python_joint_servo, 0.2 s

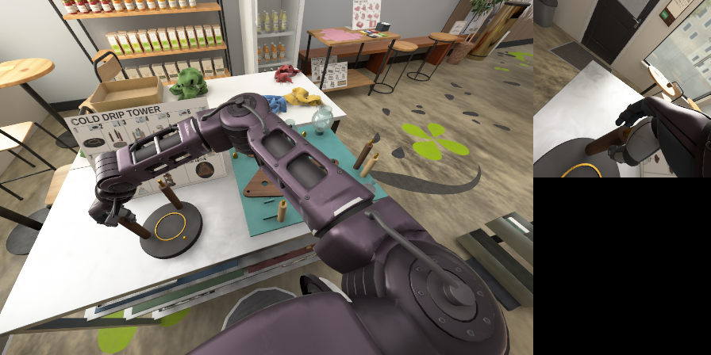R joints 93 0 -105 84 79 -42 25, 468 203 957, 0 -1 -100, 41 91 -1, 29, tips 11 18 104, 20 60 105, 5 60 105, -8 33 51, -18 33 47. Torso joints 677. Base. Head -28 52. Camera 118 -36 1392, 55 -29 -78, -46 -89 0
arm.servo_j([1.628, 0.004, -1.828, 1.468, 1.383, -0.727, 0.442])
arm.gripper.move(0.029)
arm.move_thumb(0.011, 0.018, 0.104)
arm.move_index(0.020, 0.060, 0.105)
arm.move_middle(0.005, 0.060, 0.105)
arm.move_ring(-0.008, 0.033, 0.051)
arm.move_little(-0.018, 0.033, 0.047)
torso.move(0.677)
base.move(0.000, 0.000, 0.000)
head.move(-0.481, 0.900)

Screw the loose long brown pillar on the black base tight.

arm.servo_j([1.428, 0.000, -1.561, 1.275, 1.632, -0.930, -0.345])
arm.gripper.move(0.031)
arm.move_thumb(0.012, 0.018, 0.104)
arm.move_middle(0.005, 0.061, 0.105)
arm.move_ring(-0.008, 0.033, 0.053)
arm.move_little(-0.018, 0.033, 0.048)
torso.move(0.681)
